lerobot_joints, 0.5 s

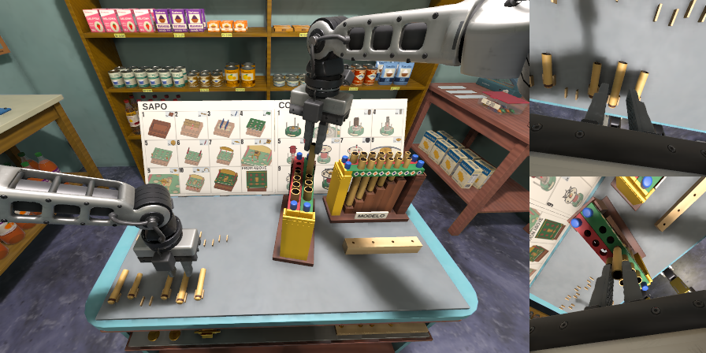R joints 112 12 -120 57 -58 82 70, 566 -109 284, 0 0 -100, -55 -84 0, 14. L joints 91 43 -122 108 -100 61 -111, 393 191 64, 0 0 -100, 3 -100 0, 27. Torso joints 478. Base. Head 0 39. Camera 126 0 552, 78 0 -63, 0 -100 0
{"right_j1.pos": 111.9, "right_j2.pos": 12.2, "right_j3.pos": -120.2, "right_j4.pos": 57.1, "right_j5.pos": -58.2, "right_j6.pos": 82.2, "right_j7.pos": 70.1, "right_grip.pos": 13, "left_j1.pos": 91.3, "left_j2.pos": 43.3, "left_j3.pos": -121.7, "left_j4.pos": 108.4, "left_j5.pos": -99.5, "left_j6.pos": 60.6, "left_j7.pos": -110.9, "left_grip.pos": 24, "t1.pos": 477.9, "forward.pos": 0.0, "left.pos": 0.0, "turn_left.pos": 0.0, "pan.pos": 0.0, "tilt.pos": 38.9}

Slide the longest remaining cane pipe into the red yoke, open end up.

{"right_j1.pos": 111.5, "right_j2.pos": 12.4, "right_j3.pos": -120.3, "right_j4.pos": 57.7, "right_j5.pos": -58.4, "right_j6.pos": 81.6, "right_j7.pos": 70.3, "right_grip.pos": 9, "left_j1.pos": 88.5, "left_j2.pos": 42.2, "left_j3.pos": -122.3, "left_j4.pos": 106.3, "left_j5.pos": -101.8, "left_j6.pos": 58.5, "left_j7.pos": -110.5, "left_grip.pos": 24, "t1.pos": 477.8, "forward.pos": 0.0, "left.pos": 0.0, "turn_left.pos": 0.0, "pan.pos": 0.0, "tilt.pos": 38.9}
